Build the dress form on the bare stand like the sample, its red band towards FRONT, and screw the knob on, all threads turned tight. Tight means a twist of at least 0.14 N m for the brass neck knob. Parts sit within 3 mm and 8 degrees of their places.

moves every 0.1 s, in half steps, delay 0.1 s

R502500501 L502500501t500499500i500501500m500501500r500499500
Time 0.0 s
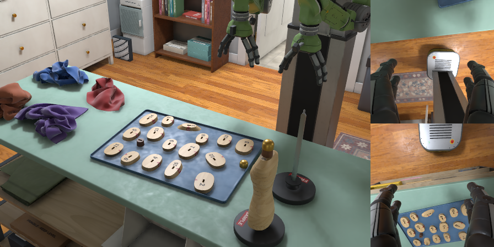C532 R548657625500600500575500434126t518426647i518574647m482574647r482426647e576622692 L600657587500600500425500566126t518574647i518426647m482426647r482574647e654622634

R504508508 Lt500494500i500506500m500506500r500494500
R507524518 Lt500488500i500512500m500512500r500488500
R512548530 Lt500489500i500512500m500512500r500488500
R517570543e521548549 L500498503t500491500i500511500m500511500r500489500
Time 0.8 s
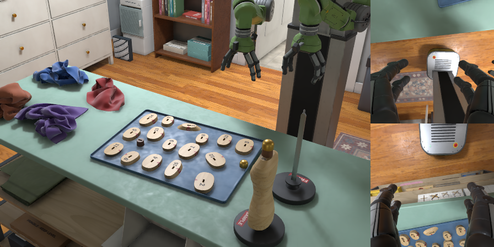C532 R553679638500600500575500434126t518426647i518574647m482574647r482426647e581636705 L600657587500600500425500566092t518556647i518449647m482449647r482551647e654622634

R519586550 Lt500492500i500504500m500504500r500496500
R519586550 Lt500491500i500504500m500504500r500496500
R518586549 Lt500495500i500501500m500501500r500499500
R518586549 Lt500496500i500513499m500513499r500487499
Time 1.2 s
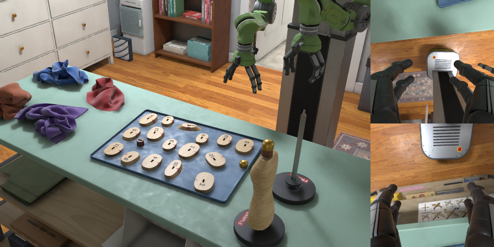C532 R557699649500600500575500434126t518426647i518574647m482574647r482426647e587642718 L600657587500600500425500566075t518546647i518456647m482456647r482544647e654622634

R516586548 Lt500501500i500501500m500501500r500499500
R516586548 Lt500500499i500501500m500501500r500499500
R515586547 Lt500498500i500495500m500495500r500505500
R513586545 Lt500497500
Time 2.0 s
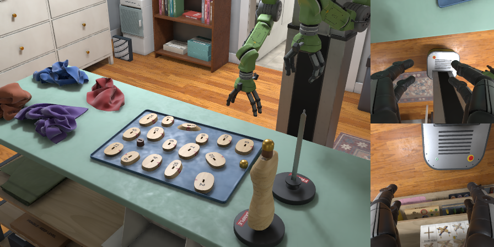C532 R563738669500600500575500434126t518426647i518574647m482574647r482426647e595644732 L600657587500600500425500566069t518543647i518458647m482458647r482542647e654622634

R506578535
R503562525
R501544516
R500528510
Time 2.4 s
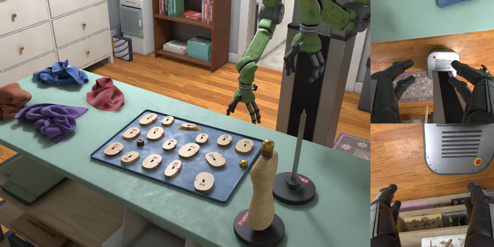C532 R565754676500600500575500434126t518426647i518574647m482574647r482426647e597646729 L600657587500600500425500566069t518543647i518458647m482458647r482542647e654622634

R501514506
R500504503
hold
R500500500
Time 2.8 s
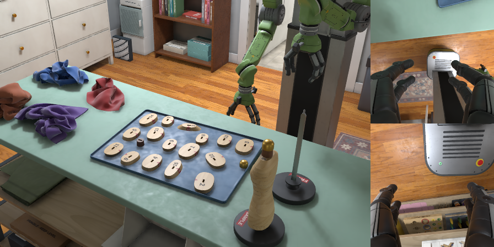C532 R565757677500600500575500434126t518426647i518574647m482574647r482426647e597647728 L600657587500600500425500566069t518543647i518458647m482458647r482542647e654622634

hold
B501498499
B504492497
B507485494
B510477491
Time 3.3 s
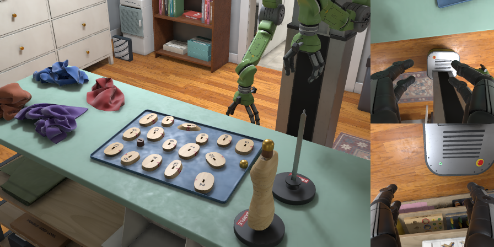C532 R563757677500600500575500433126t518426647i518574647m482574647r482426647e596647728 L599657587499600500425500567069t518543647i518458647m482458647r482542647e653622635

B514470488
B517463485
B520457483
B522451481
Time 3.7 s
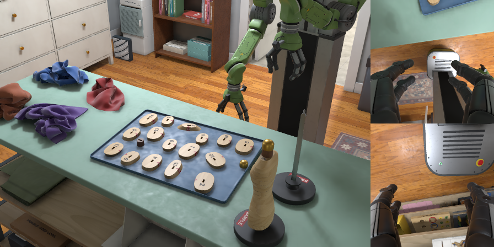C532 R550757684500600500572500431126t518426647i518574647m482574647r482426647e585647734 L582657593500600500428500569069t518543647i518458647m482458647r482542647e638622638

B524447479
B525443477
B527440476
B528438476
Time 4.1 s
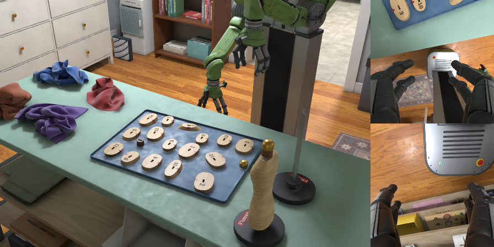C532 R526757696500600500568500426126t518426647i518574647m482574647r482426647e564647744 L552657604500600500432500574069t518543647i518458647m482458647r482542647e611622645

B528436475
B528436475
B528437475
B527439475
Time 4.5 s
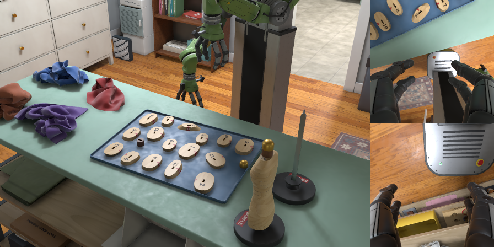C532 R499757714500600500562500421126t518426647i518574647m482574647r482426647e540647759 L517657619500600500438500579069t518543647i518458647m482458647r482542647e579622656

B526441476
B525445478
B523450480
B521455482
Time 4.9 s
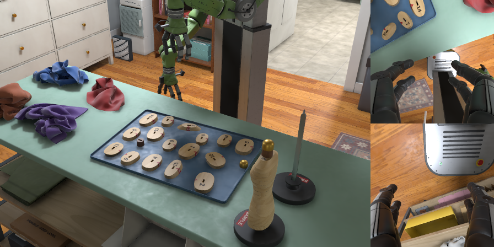C532 R474757732500600500556500417126t518426647i518574647m482574647r482426647e519647774 L486657637500600500444500583069t518543647i518458647m482458647r482542647e551622669

B518460485
B515466487
B512474489
B509481492
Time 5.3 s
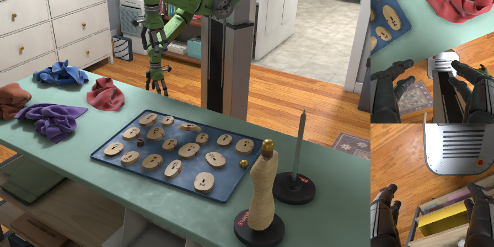C532 R458757746500600500552500415126t518426647i518574647m482574647r482426647e505647785 L465657650500600500448500585069t518543647i518458647m482458647r482542647e532622679

B505488496
hold
hold
hold
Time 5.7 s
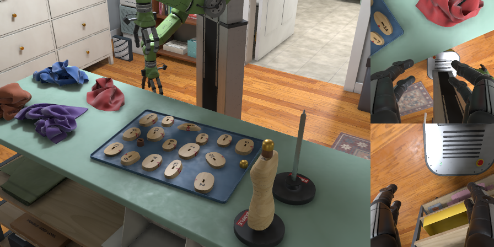C532 R453757751500600500551500414126t518426647i518574647m482574647r482426647e501647789 L459657655500600500449500586069t518543647i518458647m482458647r482542647e526622682

hold
hold
hold
hold
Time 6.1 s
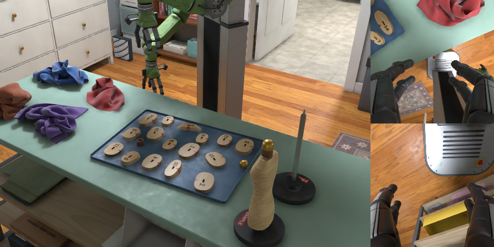C532 R454757750500600500551500414126t518426647i518574647m482574647r482426647e501647789 L460657654500600500449500586069t518543647i518458647m482458647r482542647e526622682

L501500498498500499500
L505502491496498499500
L505506484491498498500
L506508476487496497500
